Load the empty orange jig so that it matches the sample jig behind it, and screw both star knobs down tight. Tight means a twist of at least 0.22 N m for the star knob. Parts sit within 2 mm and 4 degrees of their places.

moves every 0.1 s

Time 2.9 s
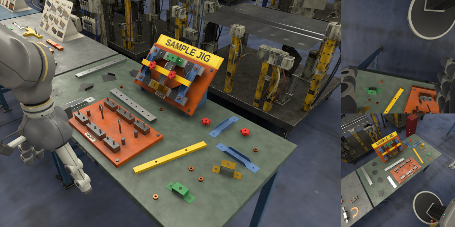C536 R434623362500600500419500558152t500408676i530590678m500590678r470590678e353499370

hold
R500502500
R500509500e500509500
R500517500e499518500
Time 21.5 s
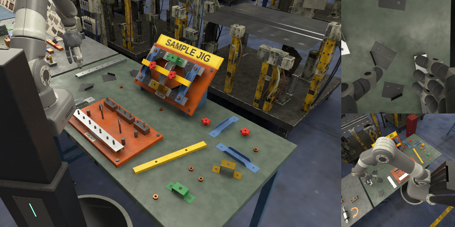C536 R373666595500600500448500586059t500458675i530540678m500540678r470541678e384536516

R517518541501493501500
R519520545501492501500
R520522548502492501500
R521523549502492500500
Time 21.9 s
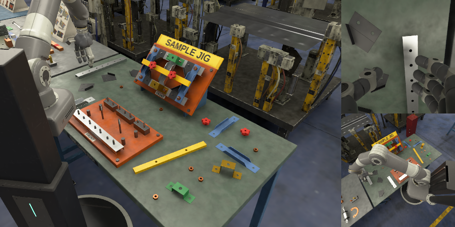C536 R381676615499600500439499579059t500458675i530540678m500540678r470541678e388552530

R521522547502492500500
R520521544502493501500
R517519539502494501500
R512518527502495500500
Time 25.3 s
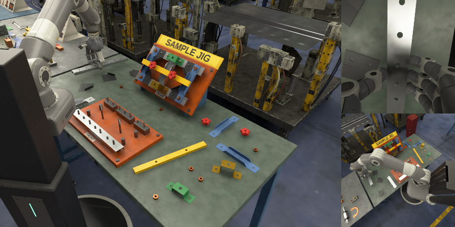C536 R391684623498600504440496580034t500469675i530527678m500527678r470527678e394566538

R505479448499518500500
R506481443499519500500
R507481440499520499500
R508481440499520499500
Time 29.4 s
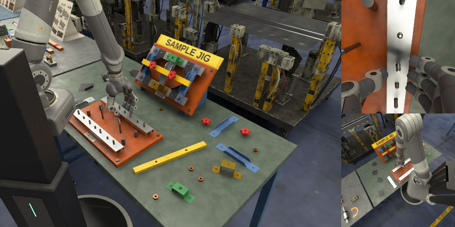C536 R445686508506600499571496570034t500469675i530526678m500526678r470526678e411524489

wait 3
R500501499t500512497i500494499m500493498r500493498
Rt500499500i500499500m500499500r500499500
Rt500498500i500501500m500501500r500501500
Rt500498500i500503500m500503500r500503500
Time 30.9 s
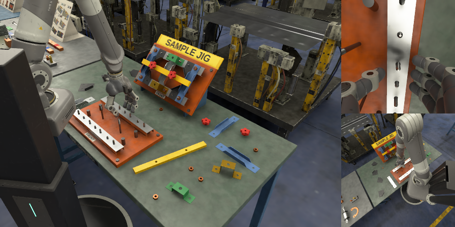C536 R445684508506600499571496570049t500463676i530535678m500535678r470535678e410524489

R500479500500500501500
R500482499500500502500
R501487500500500503500
R501491501500500504500
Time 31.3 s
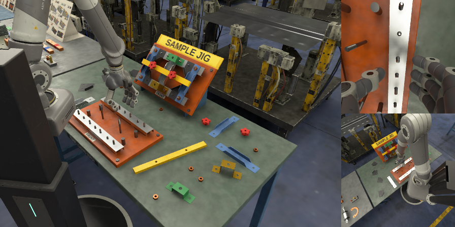C536 R445677508503600500571498570049t500463676i530535678m500535678r470535678e405520483

R500494500500500504500
hold
hold
hold
hold
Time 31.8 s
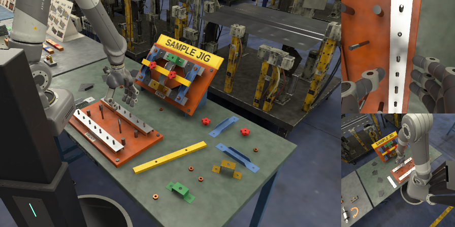C536 R445676508500600500571500570049t500463676i530535678m500535678r470535678e406520481

hold
hold
R500500499
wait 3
Rt500497502i500505501m500503501r500505501
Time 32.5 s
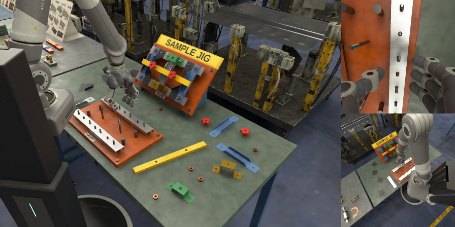C536 R445676507500600500571500570049t500463676i530535678m500535678r470535678e406520481

Rt500484505i500521503m500516504r500520503
Rt500464505i500551500m500532504r500551500
Rt500452500i500574484m500545500r500574484
Rt500461496i500564476m500539496r500564476
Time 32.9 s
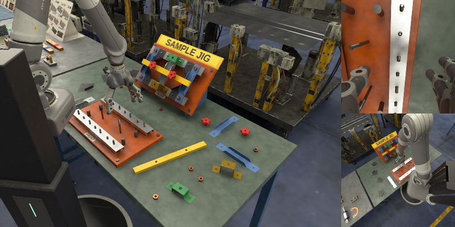C536 R445676507500600500571500570129t500423681i530599674m500575682r470600674e406520481

Ri500531484
Rt500489496i500513490r500516488
Ri500507494
Rt500497498i500506496m500501499
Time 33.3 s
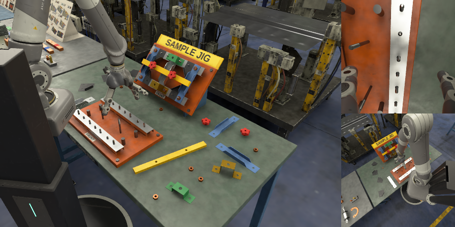C536 R445676507500600500571500570152t500407676i530622658m500590679r470625657e406520481

R500496504t500508499i500504497m500492499
R498489509500498499500t500512500m500488500
R494484521500496499500t500511499m500489499
R490484536500494498500t500509499m500489499
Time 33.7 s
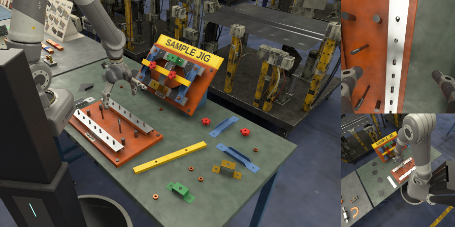C536 R443671514501600500568499573134t500420676i530625657m500577678r470625657e402519480

R486487547499493498500t500507500m500489500
R483491553499492498500t500507500m500488500
R481496555500492497500t500507500m500488500
R479500555500494497500t500507499m500488500
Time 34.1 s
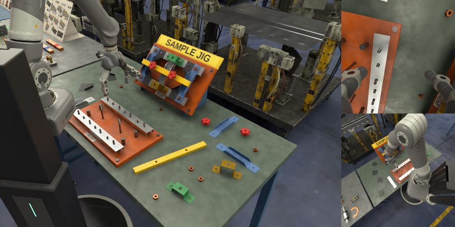C536 R435668537505600499559497581110t500428676i530625657m500562678r470625657e397520487

R478504554500495498500t500508499m500488500
R478507554501495498500t500508500m500488500
R479510554501495498500t500509500m500488497
R480512553501496498500t500509500m500488491
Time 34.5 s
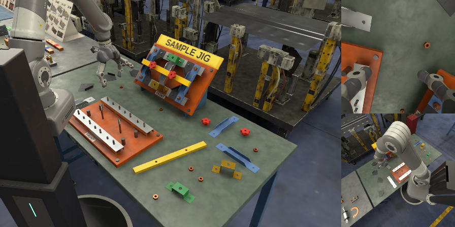C536 R425671561509600499553496585086t500437676i530625657m500546676r470625657e393526501

R482514554501496497500t500510500m500487485
R485515554501496497500t500510500m500488486
R486516554501496498500t500510500m500489491
R487517554501496498500t500511494m500490497
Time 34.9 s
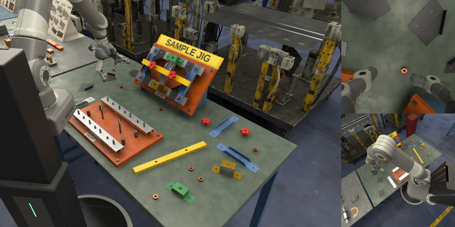C536 R418678585512599500548494587059t500449676i530625657m500530660r470625657e389537517

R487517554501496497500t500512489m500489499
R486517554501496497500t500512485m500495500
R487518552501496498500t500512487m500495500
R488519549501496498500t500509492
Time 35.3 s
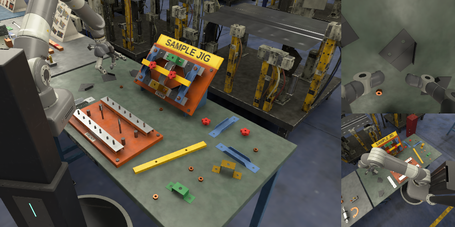C536 R412686608516599500543493590034t500465659i530625657m500522660r470625657e384553531

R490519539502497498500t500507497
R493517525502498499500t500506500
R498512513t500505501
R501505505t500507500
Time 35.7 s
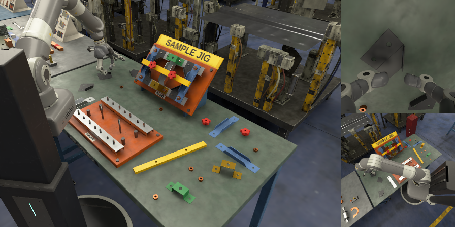C536 R409693618517599501541492591025t500472658i530625657m500521660r470625657e382565538

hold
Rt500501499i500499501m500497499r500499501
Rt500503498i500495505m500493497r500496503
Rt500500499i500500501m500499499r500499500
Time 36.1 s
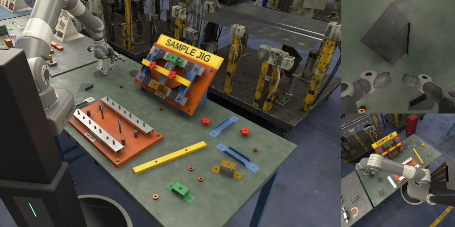C536 R409692618517599502541491591017t500476657i530623659m500517659r470622659e382565538

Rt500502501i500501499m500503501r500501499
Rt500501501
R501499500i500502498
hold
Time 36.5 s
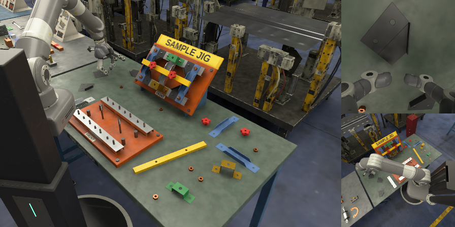C536 R409692618517599502541491591020t500477658i530622659m500520660r470625657e382565538

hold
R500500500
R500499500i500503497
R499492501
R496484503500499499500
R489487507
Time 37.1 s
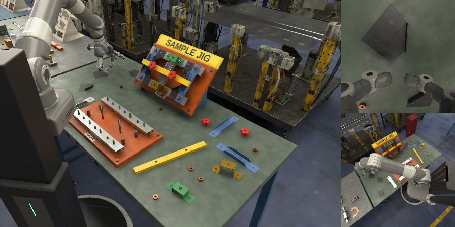C536 R408689618517598502540491591020t500477658i530622659m500520660r470625657e382563537

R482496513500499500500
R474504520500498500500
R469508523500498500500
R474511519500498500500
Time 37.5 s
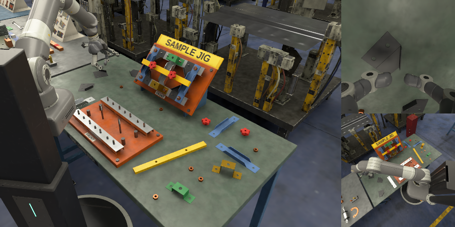C536 R397689626517598503538491592020t500477658i530622659m500520660r470625657e377569540

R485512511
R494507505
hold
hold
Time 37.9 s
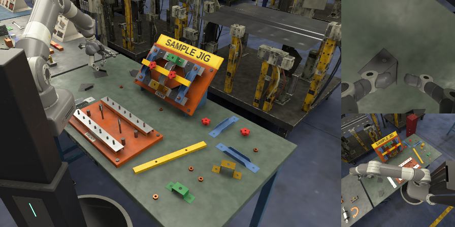C536 R393692629517598503537491592020t500477658i530622659m500520660r470625657e375574542

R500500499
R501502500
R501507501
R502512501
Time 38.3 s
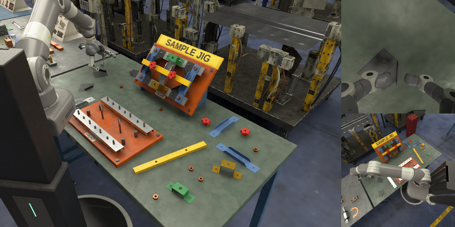C536 R393693629517598503537491592020t500477658i530622659m500520660r470625657e375575542

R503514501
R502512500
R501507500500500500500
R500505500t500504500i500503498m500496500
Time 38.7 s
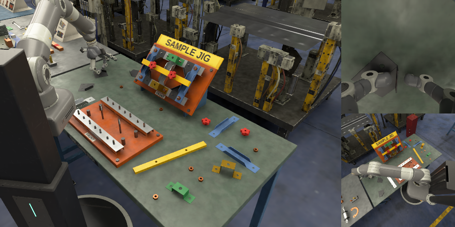C536 R394698629517598502537491593020t500477658i530622659m500520660r470625657e376578544

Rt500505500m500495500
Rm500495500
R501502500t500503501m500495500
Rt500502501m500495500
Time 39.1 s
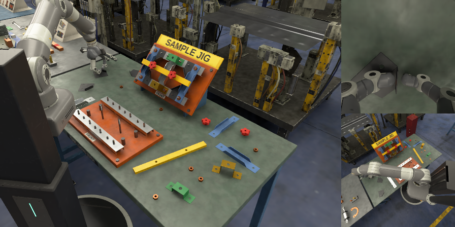C536 R394699629517598502537491593010t500482657i530624657m500515660r470625657e376579544

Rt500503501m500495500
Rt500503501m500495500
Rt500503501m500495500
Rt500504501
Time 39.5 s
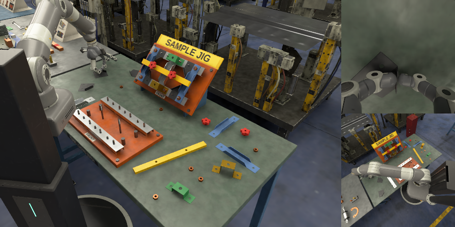C536 R394699629517598502537491593000t500485658i530625657m500509660r470625657e376579544

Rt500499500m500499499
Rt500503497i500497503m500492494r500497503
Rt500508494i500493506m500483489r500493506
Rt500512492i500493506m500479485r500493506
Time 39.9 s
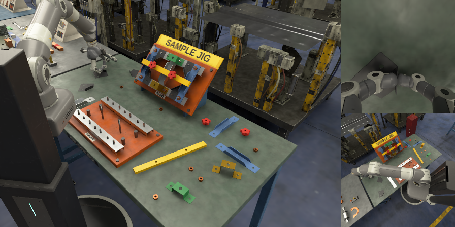C536 R394699629517598502537491593000t500487656i530620661m500507659r470620661e376579544

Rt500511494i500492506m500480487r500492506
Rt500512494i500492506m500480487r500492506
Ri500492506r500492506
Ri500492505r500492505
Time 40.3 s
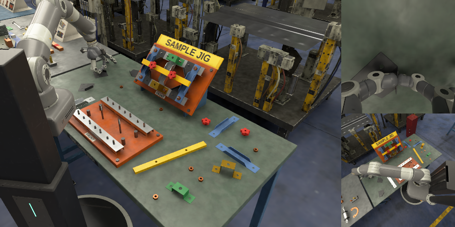C536 R394699629517598502537491593000t500487656i530611668m500507659r470611668e376579544

Rt500509495i500492505m500484490r500492505
R500500500i500492505m500485491r500493504
R500496500t500510495i500492505m500482489r500492504
R500492499t500511494i500492505m500480487
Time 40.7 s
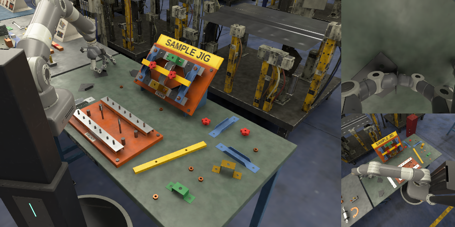C536 R394698629517598503537491592000t500487657i530604672m500506659r470601673e376578543

R501486496499502500500i500493504m500482488r500494503
R503481491500506500500t500508496i500495503m500487492r500493503
R506477478500516500500t500505497i500496502m500490494
R510476463500525500500t500507496i500498501m500488492
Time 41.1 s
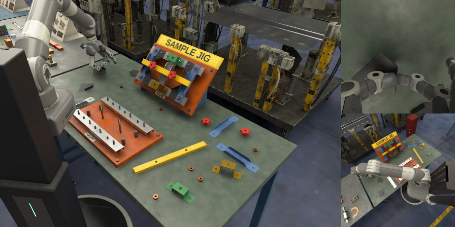C536 R396690622517598500552491585000t500487657i530598675m500506659r470594677e375570540

R513478453500532500500t500509495m500486491r500499500
R514481448499535500500t500510494m500484489
R515484447499537500500t500511493m500482487r500501500
R515486446499537500500t500512493m500480486
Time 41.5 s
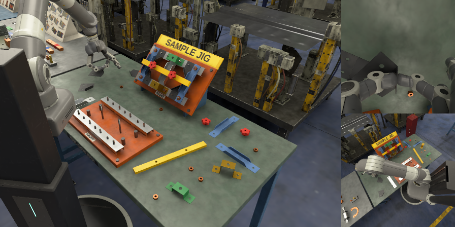C536 R403682600515599492588490546000t500487657i530598676m500506659r470594676e373554531

R515487445499537500500
R516486445499537500500t500513493m500479486
R516486445498537500500
R516487445498537500500
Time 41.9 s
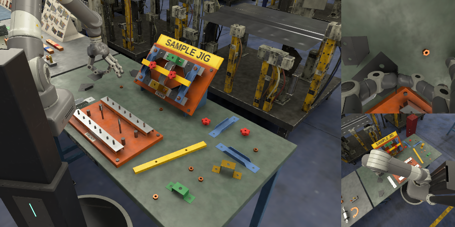C536 R410676576508599485599490492000t500488657i530598676m500506659r470594677e372542522

R516487444499537500500
R516486444499537500500
R516486444498537500500
R516488445498537500500
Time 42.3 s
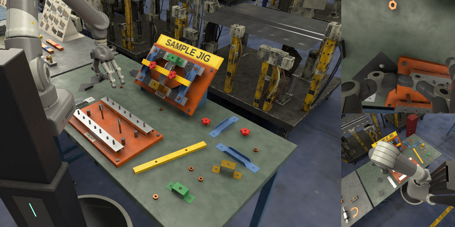C536 R417670551499598483579490440000t500488657i530598676m500506659r470594677e374532511

R515492446499537500500
R515495446499537500500
R514499447499537500500
R512503449499536500500
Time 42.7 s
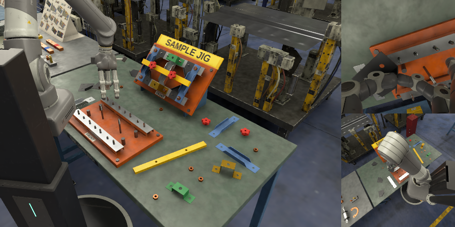C536 R424669528490598486534490407000t500488657i530598676m500506659r470594677e378526502

R510510455499531500500
R508515462499526500500
R505518474499518500500
R502517486499509500500
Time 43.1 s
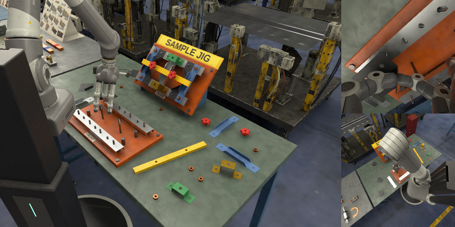C536 R427676514485598490501490401000t500488657i530598676m500506659r470594677e383526502

R500510495499503500500
hold
R500500500
hold
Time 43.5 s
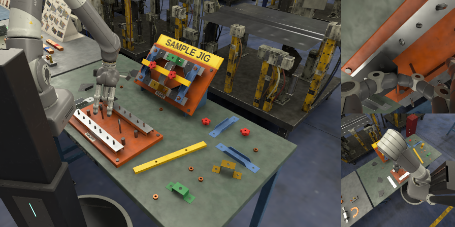C536 R427678513485598489499489401000t500488657i530598676m500506659r470594677e384528505

R500500500
R500501500502500500500
R500502500503500501500
R500502500503500501500
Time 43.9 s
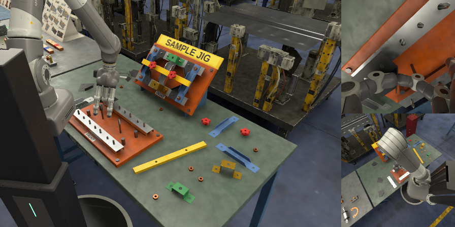C536 R427678513484598492499491400000t500488657i530598676m500506659r470594677e386528504

R500502501503500501500
R499505500503500501500
R500509499
R500511500
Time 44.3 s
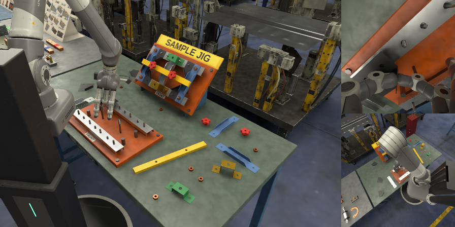C536 R427681513483598494499494400000t500488657i530598676m500506659r470594677e389528505

R500510501e509505506
R500510500e509505505
R500509500
R500505500
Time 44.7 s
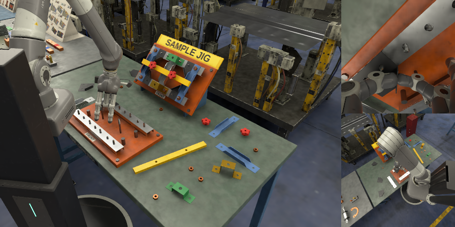C536 R427686514483598494499494400000t500488657i530598676m500507659r470594677e392531508

hold
hold
Rt500507496m500488493
R500500500t500500499m500499500
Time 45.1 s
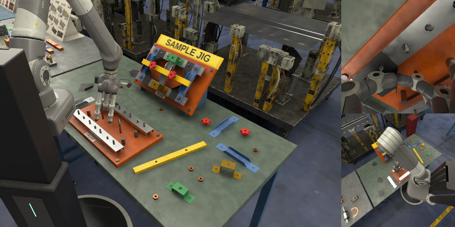C536 R427686514483598495499494400000t500487657i530598676m500507660r470594677e392531508

Rt500498500m500501500
Rt500497500m500502500
Rt500497500m500503500
Rt500495500i500508496m500507499r500509496
Ri500515491r500517491
